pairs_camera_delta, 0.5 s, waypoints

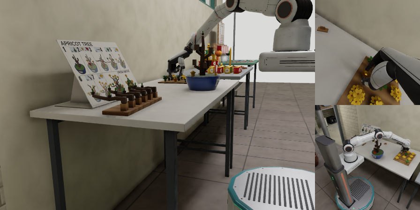R 123 -190 1847, -3 100 2, -95 -3 32, 14, tips 21 41 177, 22 90 178, 9 62 104, -14 57 93, -30 56 84. Base. Camera 945, -2 -98 -19

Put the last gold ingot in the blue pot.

position x=+0 y=-17 z=-4 grip=-14 thumb thumb_x=+1 thumb_y=+11 thumb_z=-3 index index_x=+1 index_y=-8 index_z=-3 middle middle_x=+0 middle_y=+0 middle_z=-9 ring ring_x=+0 ring_y=+1 ring_z=-8 little little_x=+1 little_y=+1 little_z=-7 | base forward=+0 left=+0 turn_left=+0.0
